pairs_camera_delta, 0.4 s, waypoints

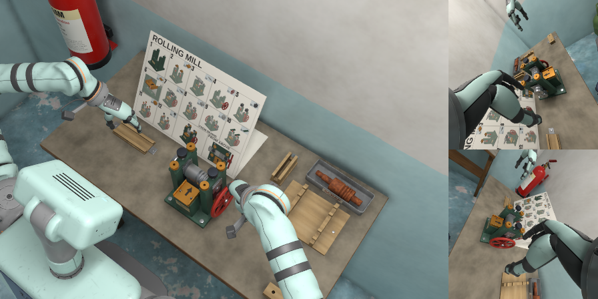R 33 130 1131, 1 50 87, -40 -79 46, 41, tips 12 3 105, 12 76 105, 5 37 62. L -255 -55 1246, 2 50 86, -98 -14 11, 41, tips 13 -3 105, 13 -76 106, 6 -37 62. Base. Camera 1335, -1 -51 -86

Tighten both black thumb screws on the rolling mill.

R: position x=+5 y=+4 z=-2 rotation rx=-0.3 ry=+0.4 rz=+0.5 grip=-1 thumb thumb_x=+0 thumb_y=+0 thumb_z=+0 index index_x=+0 index_y=+0 index_z=+1 middle middle_x=+0 middle_y=+0 middle_z=+0 | L: position x=-12 y=-5 z=-1 rotation rx=+0.2 ry=-2.4 rz=-3.2 thumb thumb_x=+1 thumb_y=+0 thumb_z=+0 index index_x=+0 index_y=+0 index_z=+0 middle middle_x=+0 middle_y=+0 middle_z=+1 | base forward=+0 left=+0 turn_left=+0.0
